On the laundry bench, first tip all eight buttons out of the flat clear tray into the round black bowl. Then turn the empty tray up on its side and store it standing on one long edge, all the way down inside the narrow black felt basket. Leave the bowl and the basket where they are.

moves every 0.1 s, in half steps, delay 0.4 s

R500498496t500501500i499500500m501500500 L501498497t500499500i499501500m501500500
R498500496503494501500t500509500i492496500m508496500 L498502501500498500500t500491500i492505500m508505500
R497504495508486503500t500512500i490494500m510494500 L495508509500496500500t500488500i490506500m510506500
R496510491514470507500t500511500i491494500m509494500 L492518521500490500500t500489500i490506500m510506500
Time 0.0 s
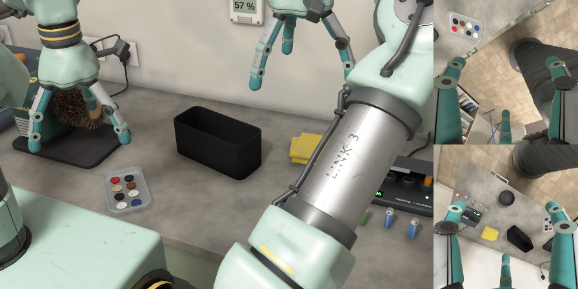C533 R528578423500600500410500543142t500418647i571541647m429541647e549542359 L440600420500600500590500457142t500582647i571459647m429459647e377563439

R495516489522454510500t500508499i491495499m509495499 L487530535502486499500t500492500i491505500m509505500
R496522486527440511500t500506500i491495500m509495500 L485538544501480497500t500494500i490505500m510506500
R495526485533432513500t500505500i491495500m509495500 L482544550501478497500t500495500i490505500m510506500
R492528484535430513500t500506500i490494500m510494500 L481546553501478497500t500495500i490505500m510505500
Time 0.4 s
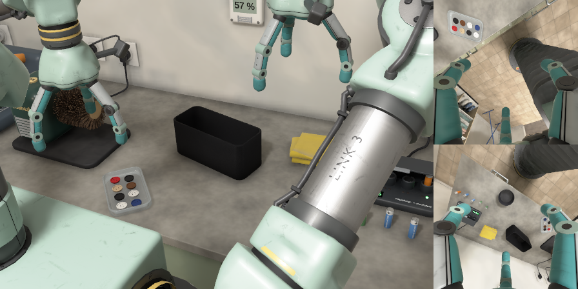C533 R528579423499600502408498539128t500428647i562536647m438536647e550543359 L440601421500600500591500458128t500572647i563464647m437464647e377564439

R492528484536430512500t500507500i490494500m510494500 L480548556502478499500t500493500i490506500m510506500
R493530485539430508500t500508500i490494500m510494500 L481548558502476499500t500492500i490506500m510506500
R493532485544432504500t500508500i490494500m510494500 L480548556501476497500t500492500i490506500m510506500
R491536486547432500500t500508500i490494500m510494500 L481550555501476497500t500492500i490506500m510506500
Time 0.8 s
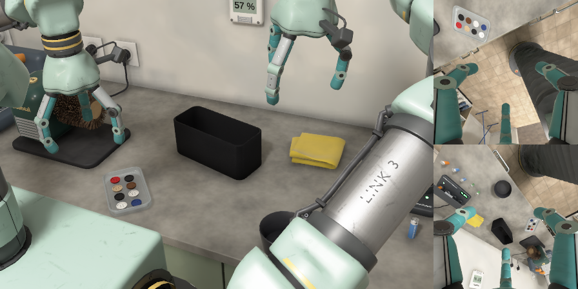C533 R527582421491599514401490510110t500435647i553531647m447531647e560550353 L438606428501600500594499467109t500565647i553469647m447470647e372569439

R491536486547434498500t500508500i490494500m510494500 L481552555501476497500t500492500i490506500m510506500
R491538486549436497500t500508500i490494500m510494500 L481554555501476497500t500491500i490506500m511506500
R493538485551438496500t500511500i495497500m505497500 L480554556501478497500t500489500i489506500m511506500
R493542485554440493500t500512500i495497500m505497500 L480554556501478497500t500488500i489507500m511506500
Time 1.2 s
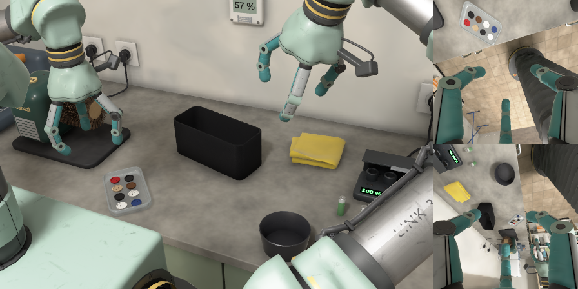C533 R525589420475592532409489461083t500445647i541523647m459523647e571562347 L434616439502600500598498482083t500555647i540477647m460477647e366575439

R492544484557444489500t500512500 L480554556501478497500t500488500i489507500m511506500
R491548486559446486500t500503499i493496498m507496498 L481556555501476497500t500487500i495503500m505503500
R491550486561450485500t500511497i483490494m517490494 L481558553501476497500t500487500i495503500m505503500
R491552486562452482500t500504499i495497499m505497499 L482562550502478499500t500487500i496502500m503502500
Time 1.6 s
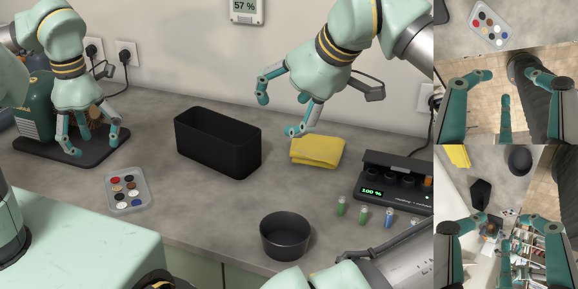C533 R523595418463581546430508429061t500456647i531518647m469518647e580575339 L431626449504600501600496496057t500544647i528483647m472484647e362582439

R491554486564454481500t500512497i490494496m510494496 L483566548502478499500t500496499i493504498m507504498
R491558486565456479500t500498502i510506503m490506503 L484570545501478497500t500488495i482510491m518510491
R491562486567460478500 L485570543501478497500t500495499i495503498m505503498
R491568486568464475500 L485570540501480497500t500488496i489506494m511506494
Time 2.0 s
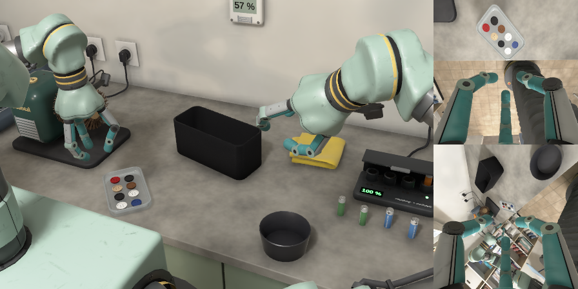C533 R522603417452566558457540419037t500467645i521512644m479512644e585589329 L428636459505600501599495510034t500528647i521488647m480488647e359588438

R490570487571468473500 L487572535499482498500t500502502i509495504m491495504
R490570489570472474500 L489570527499486498500
R490568489568474475500 L491568519499490498500t500506503
R493558490559480479500 L494556511502494499500i505497502
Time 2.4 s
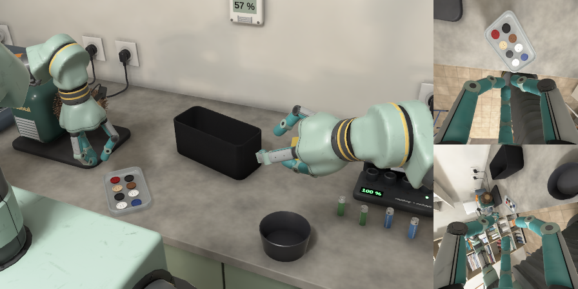C533 R520613415444549567484573434045t500468646i526515646m474515646e587602318 L425648467506600502597494522010t500518645i509495643m491495643e357595438

R496544491545484483500 L496544506502496499500m498499501
R497526495530490488500 L498526501
hold
hold
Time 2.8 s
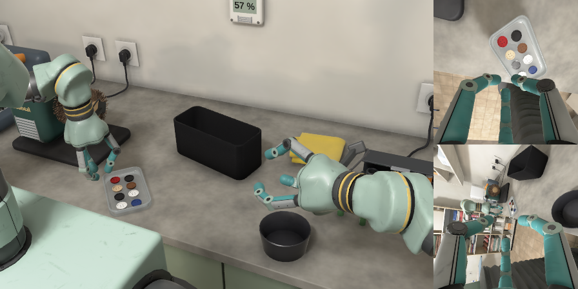C533 R518625413438529572506594467050t500467647i529517646m471516646e586613308 L424660472506600501595493530022t500520646i516491646m484491646e357602438

hold
hold
hold
hold
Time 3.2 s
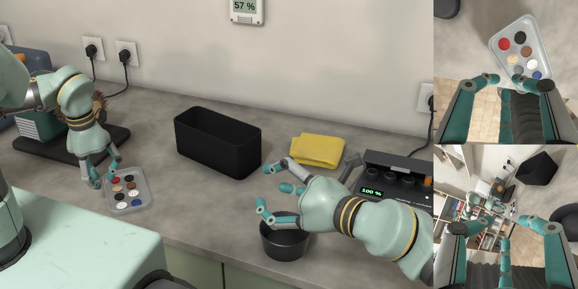C533 R518630413435521573514598484050t500467647i529517646m471517646e585620305 L424665472507600502595493532025t500521647i517490646m483490646e357605438

R496496497 L499496498
R496496495 L498494496
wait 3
L500500500
L498510501500498500500
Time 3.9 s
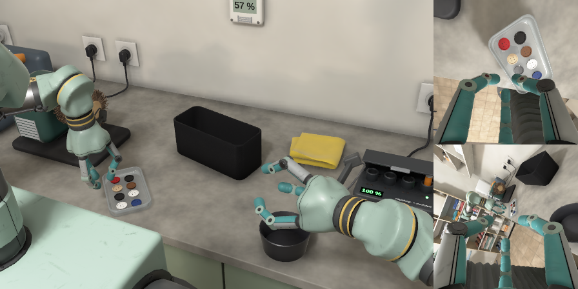C533 R518630413435521573514598484050t500467647i529517646m471517646e585620305 L423665472507600502595493531025t500521647i518490646m483490646e357605438

L496526502
L496544502
L496554502
L498552501
L497540499t500496500i497502500m503502500
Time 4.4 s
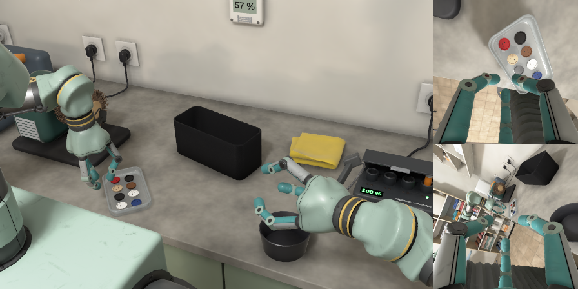C533 R518629412435521573514598484050t500467647i529517646m471517646e585620305 L423666473507600502595493532025t500521647i518490646m483490646e357605438

L498524496t500495500i496502500m504502500
L499510498t500495500m504503500
Lt500495500i496502500m504503500
Lt500495500i496502500m504503500
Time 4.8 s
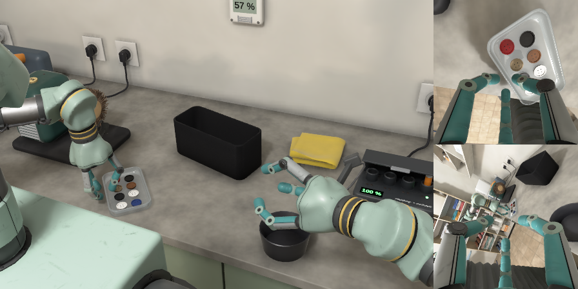C533 R518629412435521573514598484050t500467647i529517646m471517646e585620305 L423675473506600502594493532025t500521647i518490646m483490647e358609438

Lt500495500i496502500m505502500
Lt500495500i496503500m505502500
Lt500495500i496503500m505503500
Lt500500499i496503500m505503500
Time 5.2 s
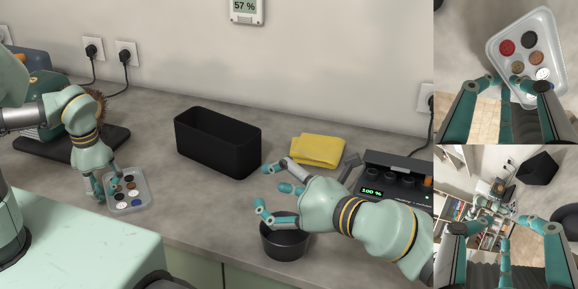C533 R518629412435521573514598484050t500467647i529517646m471517646e585620305 L423677473507600502594493532015t500516647i514492646m486492647e358610437

Li500500499m506504499
Lt500491496i491505495m509506494
Lt500480490i481512486m519512485
Lt500472483i470517475m529518472
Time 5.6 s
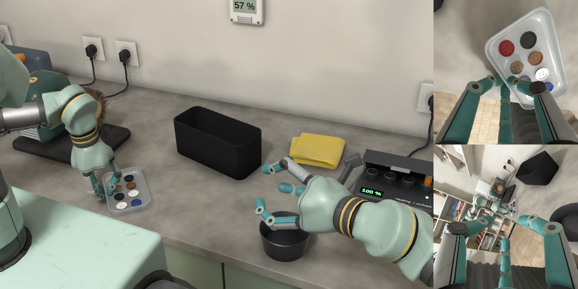C533 R518629412435521573514598484050t500467647i529517646m471517646e585620305 L423677473507600503594492532006t500511648i510494647m491494648e358610437

R497496499 Lt500473482i470518473m530519471
hold
hold
L498496496
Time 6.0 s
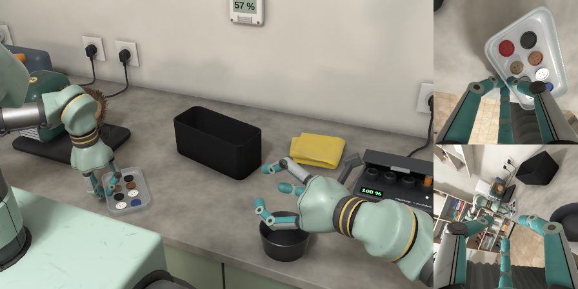C533 R518630412435521573514598484050t500467647i529517646m471517646e585620305 L423677473507600503594493532001t500510646i507495646m495495646e358611437

L498490496
L500474496
L505454496500502500500
L510432493500504500500
L520416491500508500500
L533406487500516500500
L550404483500524500500
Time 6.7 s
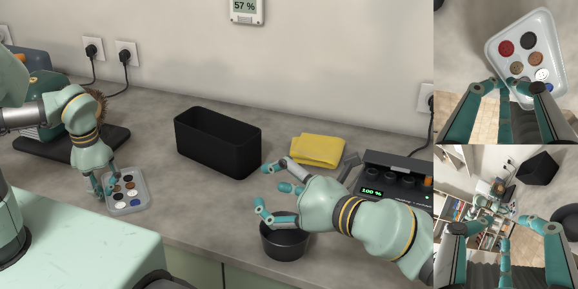C533 R518629413435521573514598484050t500467647i529517646m471517646e585620305 L423676473506600502594493532000t500509646i506495645m495495646e358610438

L564410481500532500500
L577418480500538500500
L587430477500544500500
L594438474500548500500
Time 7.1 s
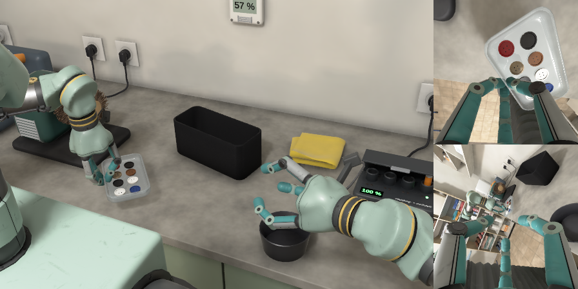C533 R518629412435521573514598484050t500467647i529517646m471517646e585620305 L426664472507600502596493528000t500509646i506495645m495495646e359604439

L599454471500550500500
L602468472500552500500
R495502503e502500508 L605482471500554500500
R490510507e500502518 L608488472499554498500
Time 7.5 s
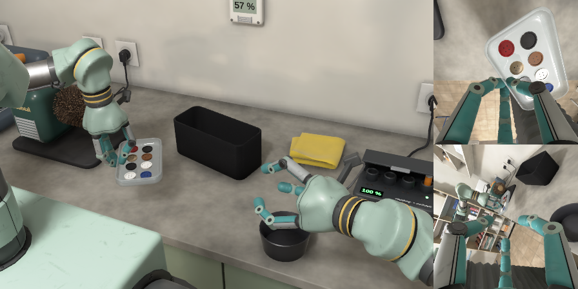C533 R518629413435521573514598484050t500467647i529517646m471517646e585620305 L438649469507600501599493507000t500509646i506495645m495495646e369596443

R483524515 L612492470501554497500
R477534522 L610494471501554497500
R471542529 L608496472502552499500
R469546532 L602494472500550500500e611494492
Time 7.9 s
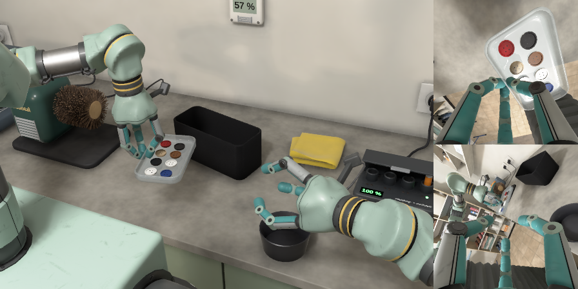C533 R518629413435521573514598484050t500467647i529517646m471517646e585620305 L456643464506600498597494477000t500509646i506495645m495495646e384591447

R467548533 L590496476500544500500e599502489
R468546530 L576498478499538498500e587502488
R474538525 L556500483501526497500
R480526518 L538500487501518497500
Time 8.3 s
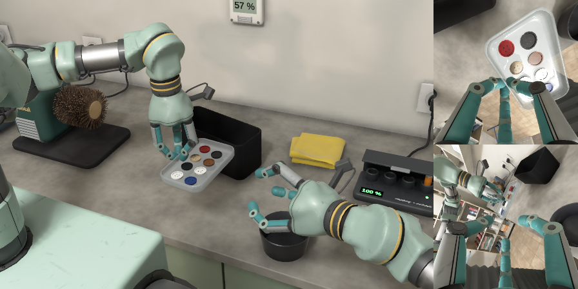C533 R515635416435521573514598484050t500467647i529517646m471517646e584622310 L475643460506600497585493447000t500509646i506495645m495495646e402588447

R486512509 L519498493
R490504502
hold
L496498497500500500500
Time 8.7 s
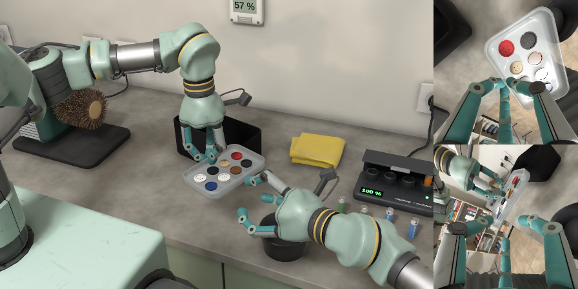C533 R510643422435521573514598485050t500467647i529517646m471517646e582628317 L490643456504600495570493429000t500509646i506495645m495495646e417588445

hold
hold
hold
R496496500
